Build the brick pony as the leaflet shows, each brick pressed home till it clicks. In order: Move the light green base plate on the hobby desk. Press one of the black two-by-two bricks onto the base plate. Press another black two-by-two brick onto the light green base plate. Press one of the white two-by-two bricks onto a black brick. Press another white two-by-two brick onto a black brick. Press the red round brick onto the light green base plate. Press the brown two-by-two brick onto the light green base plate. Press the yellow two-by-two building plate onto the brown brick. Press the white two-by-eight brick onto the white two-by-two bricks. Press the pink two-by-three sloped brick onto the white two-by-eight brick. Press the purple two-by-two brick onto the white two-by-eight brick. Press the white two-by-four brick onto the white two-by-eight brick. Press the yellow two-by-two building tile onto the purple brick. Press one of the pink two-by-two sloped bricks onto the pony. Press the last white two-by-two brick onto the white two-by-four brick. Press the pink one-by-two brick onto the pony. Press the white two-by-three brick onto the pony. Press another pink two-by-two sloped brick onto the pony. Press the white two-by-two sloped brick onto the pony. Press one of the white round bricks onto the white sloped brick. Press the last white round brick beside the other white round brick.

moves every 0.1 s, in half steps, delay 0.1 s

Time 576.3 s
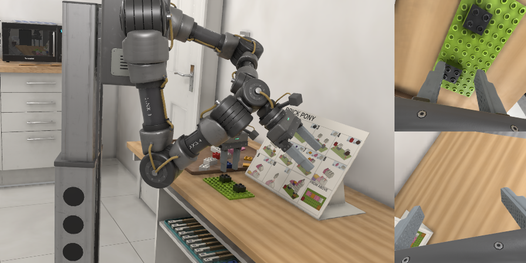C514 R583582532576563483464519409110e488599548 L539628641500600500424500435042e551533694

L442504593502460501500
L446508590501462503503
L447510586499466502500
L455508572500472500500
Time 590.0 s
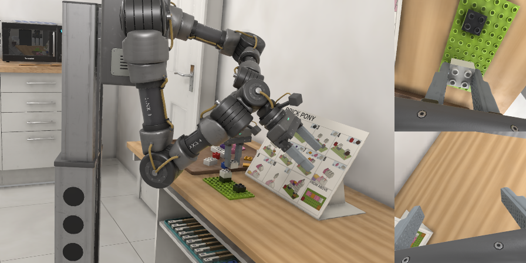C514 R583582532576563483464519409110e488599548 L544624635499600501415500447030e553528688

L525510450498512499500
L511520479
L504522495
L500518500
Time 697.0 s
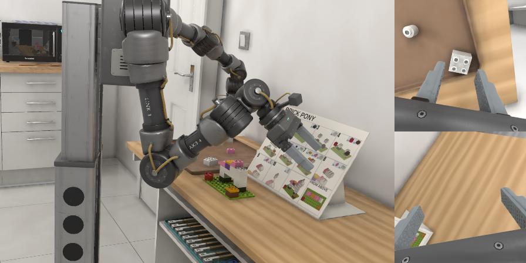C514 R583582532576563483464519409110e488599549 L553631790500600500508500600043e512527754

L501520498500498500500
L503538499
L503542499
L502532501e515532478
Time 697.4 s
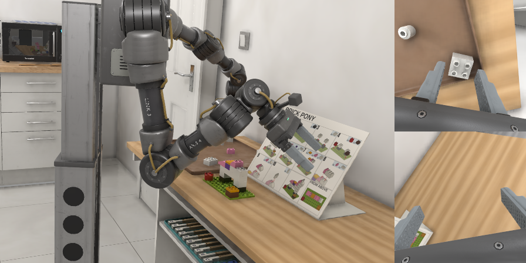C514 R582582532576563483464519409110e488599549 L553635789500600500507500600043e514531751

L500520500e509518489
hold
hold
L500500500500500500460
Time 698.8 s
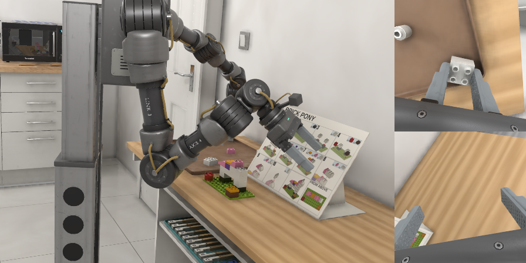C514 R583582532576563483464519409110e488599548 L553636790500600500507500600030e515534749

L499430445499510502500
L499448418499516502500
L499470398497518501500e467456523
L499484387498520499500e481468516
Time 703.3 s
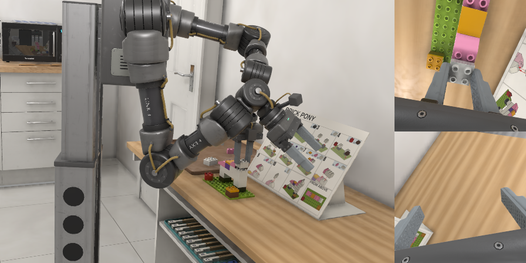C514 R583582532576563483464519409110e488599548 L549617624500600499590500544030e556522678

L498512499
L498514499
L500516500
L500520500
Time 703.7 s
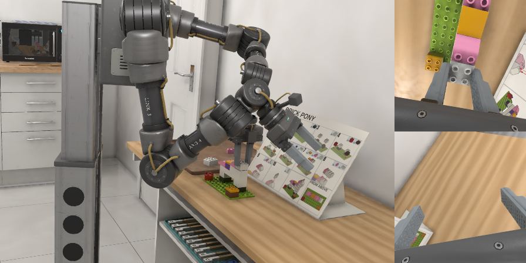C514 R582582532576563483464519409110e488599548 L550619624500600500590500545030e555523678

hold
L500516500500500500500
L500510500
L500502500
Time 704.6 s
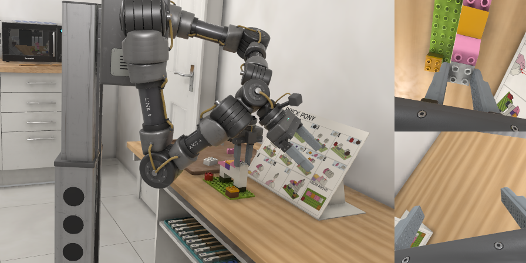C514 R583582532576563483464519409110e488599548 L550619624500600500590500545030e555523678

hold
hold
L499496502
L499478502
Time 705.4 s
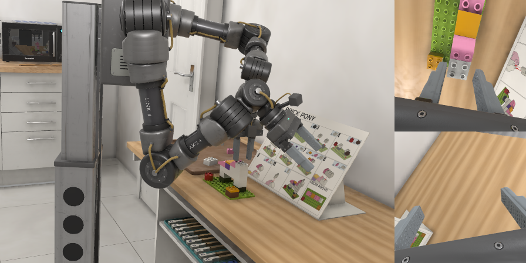C514 R583582532576563483464519409110e488599548 L549613627500600500592500540038e556518681

L499492612499552502492
L499502618500554500500
L500508617500554500500
L501512615502554501500
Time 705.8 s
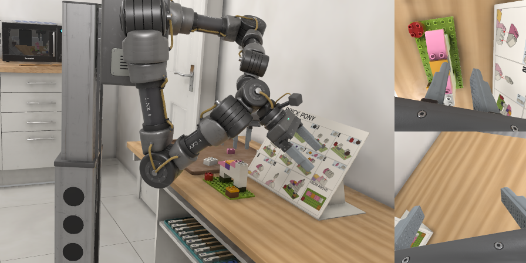C514 R583582532576563483464519409110e488599549 L550610649500600500600500506030e553513702

L499516612502554501500e457490599
L499522614500556500500e451492594
L499526614500554500497
L499530614500554500500
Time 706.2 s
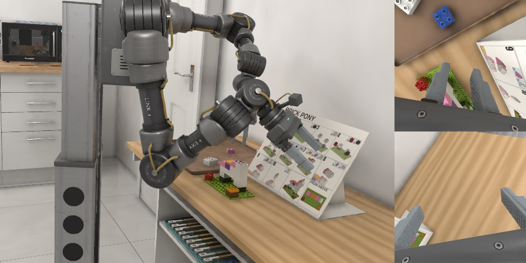C514 R583582532576563483464519409110e488599549 L550614672500600500595500468030e544511723

L499530612500554500497
L499532612500554500500e432516576
L499532612500554500500e431520569
L499532612500554500500e432520561
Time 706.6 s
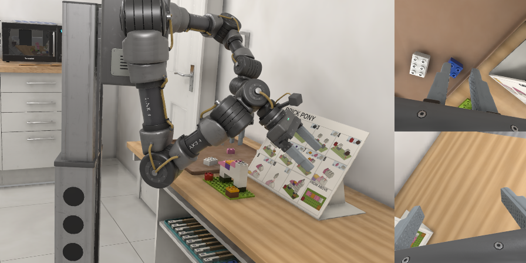C514 R583582532576563483464519409110e488599549 L550620695500600500576500435027e531513740

L500532610500554500500e436520551
L500532610501554498500e441518543
L499530608501552498500e446518536
L499528597500548500500e456514527
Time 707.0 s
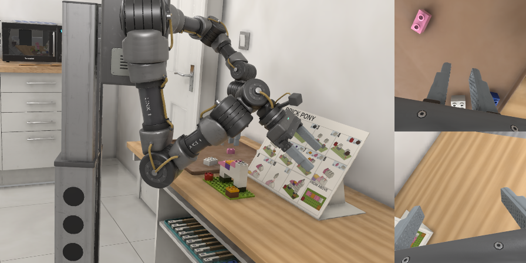C514 R583582532576563483464519409110e488599548 L550627718500600500547500412027e518517752

L500522580500540500500
L499516556501528498500
L501508535501516498500
L500504515500508500500
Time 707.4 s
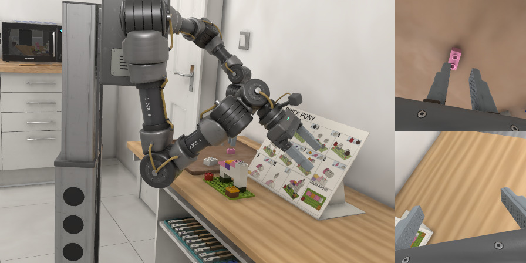C514 R583582532576563483464519409110e488599549 L550632736500600500520500402027e511519756

hold
hold
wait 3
L501498498
hold
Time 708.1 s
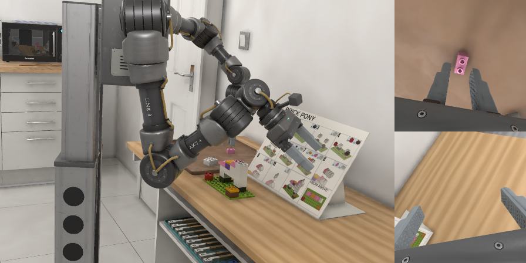C514 R583582532576563483464519409110e488599549 L550632738500600500517500401027e511519756

L501500498
hold
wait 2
L500518500
L498538499502498501500
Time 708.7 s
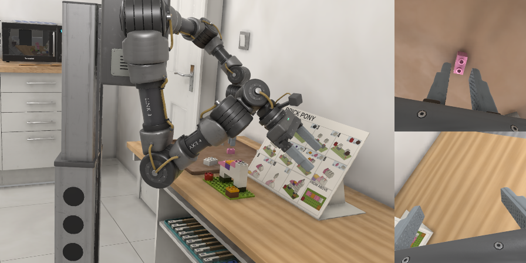C514 R583582532576563483464519409110e488599549 L551632737500600500517500401027e511519756

L498544499
L500534500
L500518500
hold
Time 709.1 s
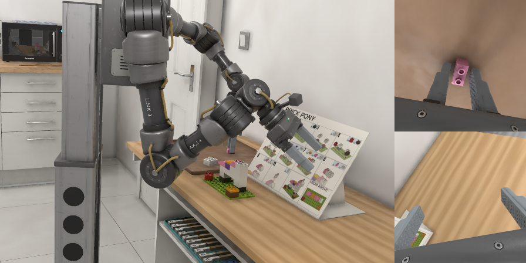C514 R583582532576563483464519409110e488599549 L551640737499600500518500402027e513524754

L500500500
L500500500501500498473
hold
hold
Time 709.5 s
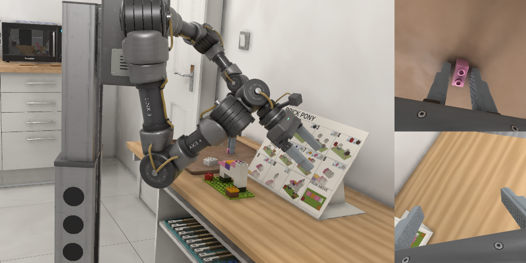C514 R583582532576563483464519409110e488599549 L550641737500600501518501402025e513525753

hold
hold
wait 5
L499474502
L501446498
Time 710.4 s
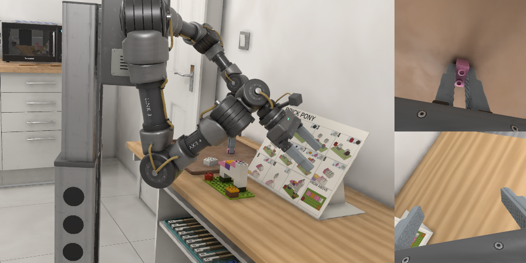C514 R583582532576563483464519409110e488599549 L550640737500600501518501402014e513524754

L499426476
L498424447499496502500
L498438419499494502500e523468490
L499454402500492500500
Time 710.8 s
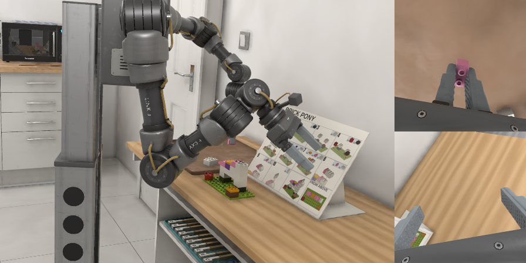C514 R582582532576563483464519409110e488599549 L550627732501600500519500402014e511517756

L499464392500492500500
L497464391499492502500
L497464391499492502500
L497464391500492500500
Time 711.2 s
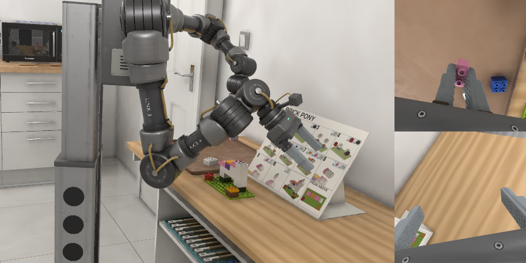C514 R583582532576563483464519409110e488599549 L550619712500600501524500403014e519514751

L497466391500492500500e568486439
L498466389500492500500
L498466389500490500500
L498468389500490500500
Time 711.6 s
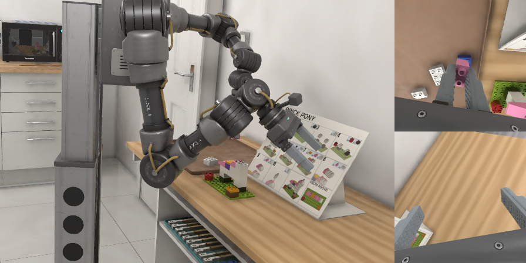C514 R583582532576563483464519409110e488599548 L549612689500600501530501404014e533512739

L498472389499490502500
L497478386499492502500
L497484386500492500500e557492394
L497490386498492499500e551480387
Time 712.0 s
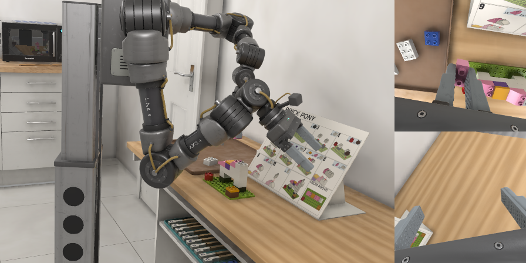C514 R583582532576563483464519409110e488599548 L548606666500600501536501407014e546511720

L497494386498490499500e543478379
L497498386500490500500e534490384
L497500397500492500500e524500395
L497502412500494500500e514508413
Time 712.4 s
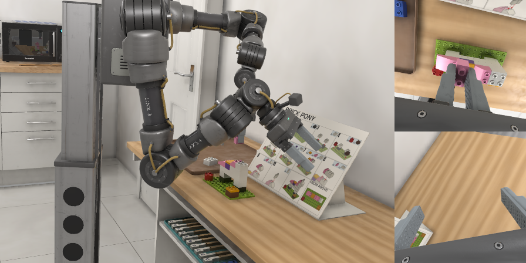C514 R583582532576563483464519409110e488599548 L547604643500600501542501409014e555508696

L499510444
L498520473498498499500
L499522493
L500518500
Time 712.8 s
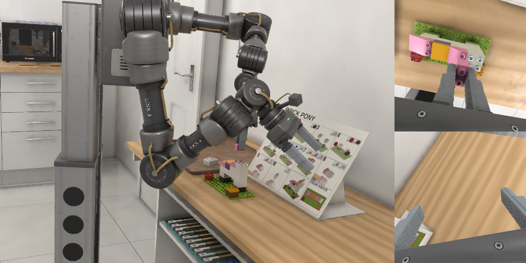C514 R583582532576563483464519409110e488599549 L547606630500600501545501411014e557510683

hold
L500502500
hold
hold
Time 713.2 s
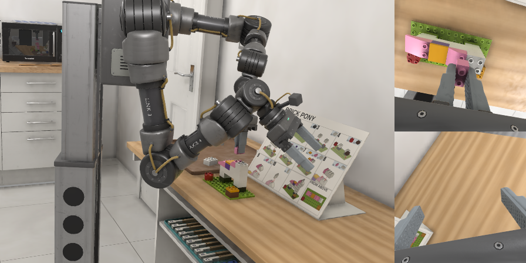C514 R583582532576563483464519409110e488599549 L547609630500600500545500411014e556513683

hold
L499512502
L500524500
L500530500
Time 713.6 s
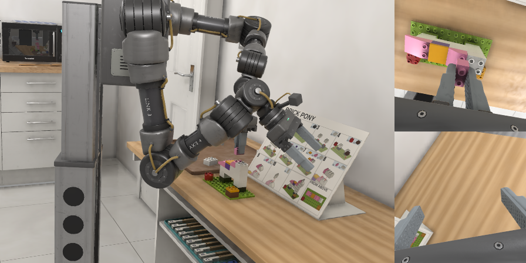C514 R583582532576563483464519409110e488599549 L547610630500600500545500411014e556513683

L500524500
L500516500
L498510499
L498510499
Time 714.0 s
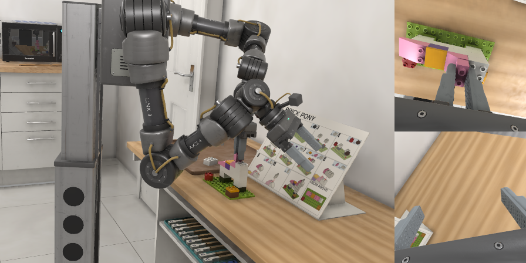C514 R583582532576563483464519409110e488599549 L547615630500600500545500411014e556517682

L500512500
L500516500
L500518500
L500520500
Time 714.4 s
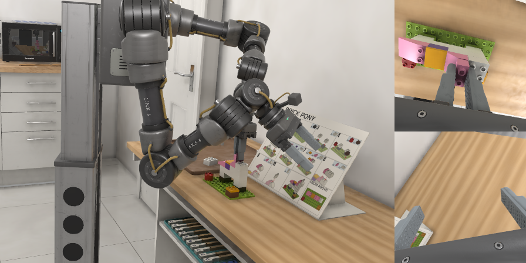C514 R582582532576562483464519409110e488599549 L547615630500600500545500411014e556518682

hold
L500514500
L500510500
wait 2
L500510500500500500500
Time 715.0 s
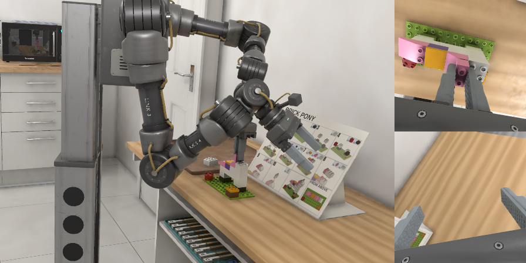C514 R582582532576563483464519409110e488599549 L547615630500600500545500411014e556518683

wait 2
L500502500
L500496500
L500494500
L500492500
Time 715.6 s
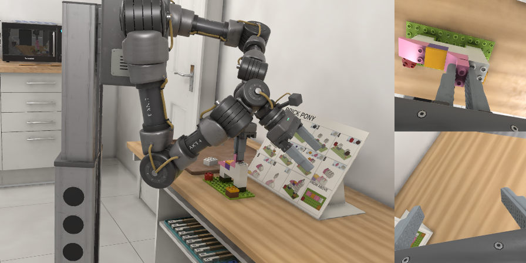C514 R583582532576563483464519409110e488599549 L547615630500600500545500411014e556518683

hold
hold
hold
L498502499
L498506499
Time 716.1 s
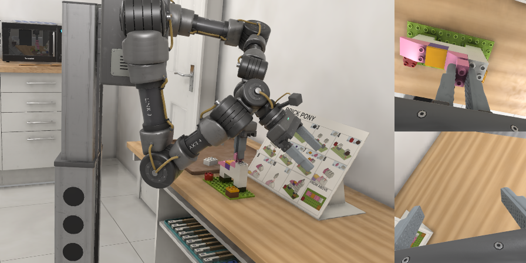C514 R583582532576563483464519409110e488599549 L547614630500600500545500411014e556517683

L498508499500502500500
L500508500
L500510500
L499512502
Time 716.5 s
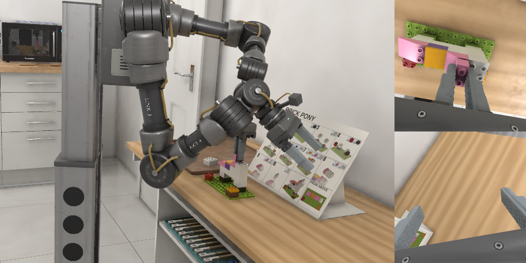C514 R583582532576563483464519409110e488599549 L547615630500600500544500410014e556518682

L499512502
L499512502
hold
hold
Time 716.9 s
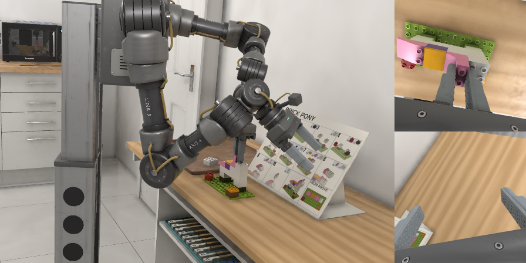C514 R582582532576563483464519409110e488599549 L547616630500600500544500410014e556519682

L499506502
L499502502
hold
hold
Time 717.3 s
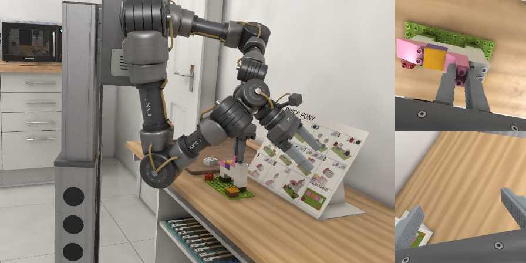C514 R583582532576563483464519409110e488599549 L547616630500600500544500410014e556519682

hold
L500502500500500500510
L500502500500500500508
hold
hold
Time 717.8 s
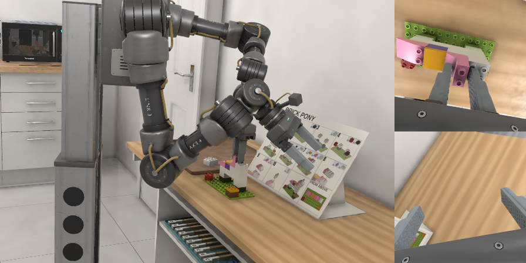C514 R583582532576563483464519409110e488599549 L546616630500600500544500410024e556519682

L500490500
L499470502
L497454514500498500504
L489448539500494500500e500454537
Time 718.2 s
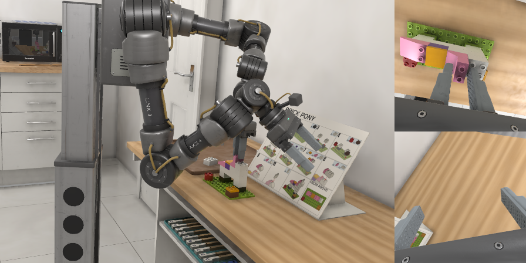C514 R583582532576563483464519409110e488599549 L547612630500600500544500410022e556517683

L483458569500490500512e494458567
L475478593499486502500
L470500604501484503505
L469512606502484501500
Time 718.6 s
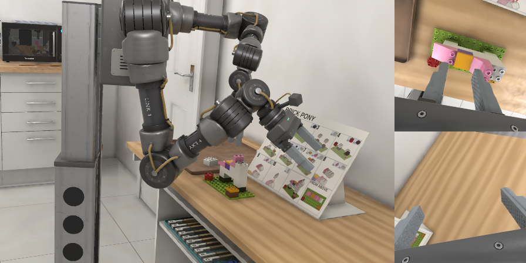C514 R583582532576563483464519409110e488599548 L543606645500600500551500414039e555510695

L470520604500484500504
L470530604500484500500
L472542599500486500500e447528597
L472552594500486500500
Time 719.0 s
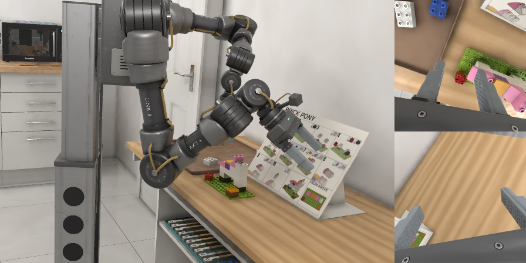C514 R583582532576563483464519409110e488599549 L537610666500600500560500420043e547513717

L474558591500486500500
L474564589502486501500
L477564583502488501500
L480560576500490500500
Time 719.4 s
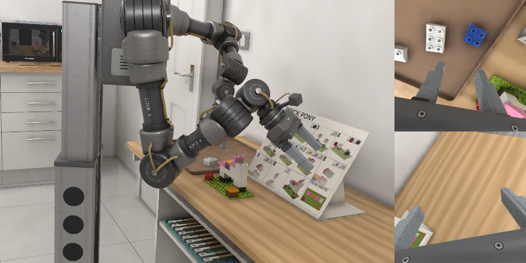C514 R583582532576563483464519409110e488599549 L532623685500600500568500427043e534521735

L484548560500492500500
L487534542500494500500e464512529
L492520525501496498500e481504516
hold
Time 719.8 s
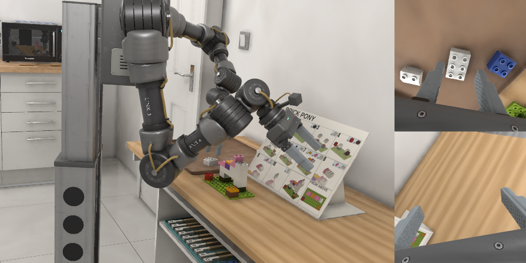C514 R583582532576563483464519409110e488599549 L529632696499600500572500430043e523526745

hold
hold
hold
L501518498499498502500
L503536499
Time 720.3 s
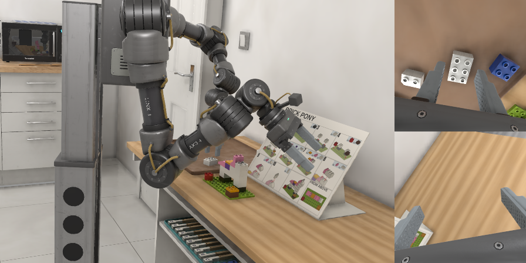C514 R583582532576563483464519409110e488599548 L528632697500600500572500431043e522526746

L503542499
L501532498
L500518500
hold
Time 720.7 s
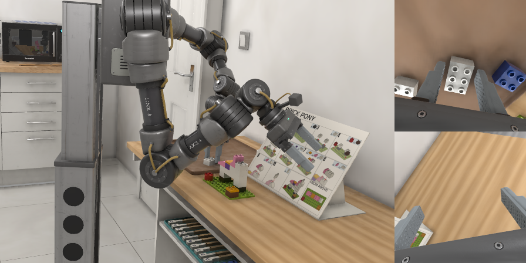C514 R583582532576563483464519409110e488599548 L529640697499600500573501431043e522531745

hold
L500498500498500499460
L500500500498500499460
L498500499500500500460
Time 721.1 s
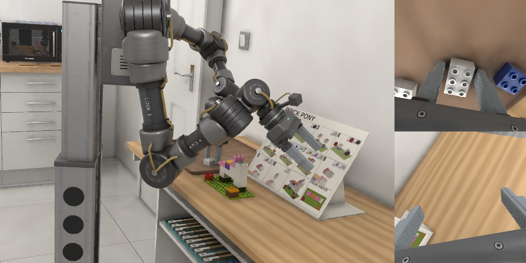C514 R583582532576563483464519409110e488599548 L529640697500600500573500431043e522532745

L498500499500500500469
hold
L500500500
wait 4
L500474500
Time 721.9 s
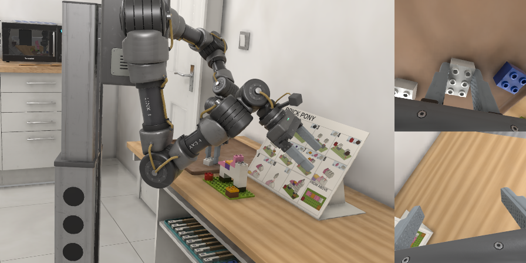C514 R583582532576563483464519409110e488599548 L529640697500600499573500431030e521532745

L502446496500498500500
L508422480500490500500
L512416460502480501500e544450477
L519426437502470501500e565456453
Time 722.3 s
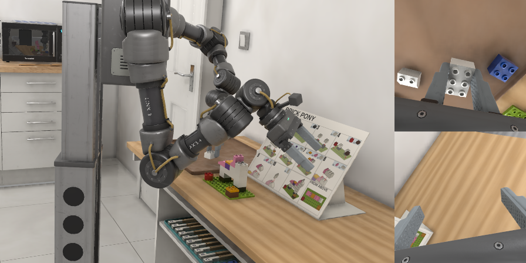C514 R583582532576563483464519409110e488599548 L529631695500600499574499433030e522526746

L523440423502464501500
L525448417502460501500
L525450417500460500500
L525454417500460500500
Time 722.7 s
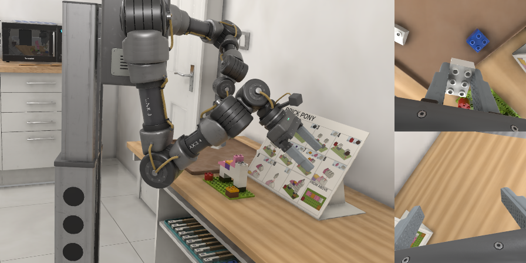C514 R583582532576563483464519409110e488599548 L534617681500600500588500453030e536519734

L523458417499460502500
L523464417499460502500e549470416
L526470416500458500500
L526478416500458500500
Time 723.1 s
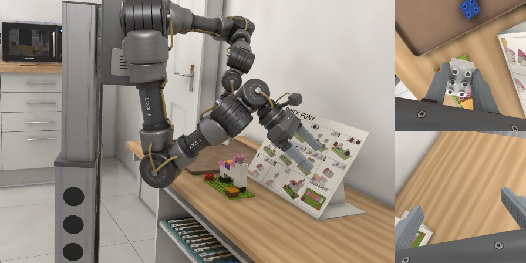C514 R583582532576563483464519409110e488599548 L538609664499600500598500479030e547513718

L525484417500460500500
L523490417500460500500
L523494417500460500500e524484415
L524496415498460499500e520476409
